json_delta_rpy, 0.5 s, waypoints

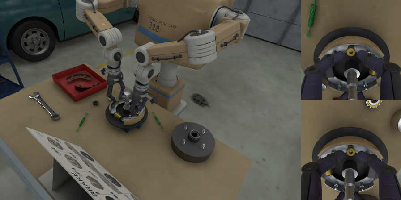R 358 -71 104, 1 8 -100, -100 1 0, 23, tips 0 -20 146, 0 19 147. L 360 66 104, 0 -8 -100, 100 -1 1, 22, tips 0 20 146, 0 -20 146. Base. Camera 876 476 744, -63 -42 -65, -61 79 8

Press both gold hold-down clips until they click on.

{"right": {"position": {"x": 0.0, "y": -0.1, "z": 5.8}, "rotation": {"roll": -0.1, "pitch": 0.1, "yaw": 0.0}, "grip": 0.16, "thumb": {"thumb_x": 0.0, "thumb_y": 2.5, "thumb_z": 0.0}, "index": {"index_x": 0.0, "index_y": -2.9, "index_z": 0.0}}, "left": {"position": {"x": 0.1, "y": -0.2, "z": 5.7}, "rotation": {"roll": 0.1, "pitch": 0.1, "yaw": 0.0}, "grip": 0.16, "thumb": {"thumb_x": 0.0, "thumb_y": -1.9, "thumb_z": 0.0}, "index": {"index_x": 0.0, "index_y": 1.9, "index_z": 0.0}}, "base": {"forward": 0.0, "left": -0.1, "turn_left": 0.0}}
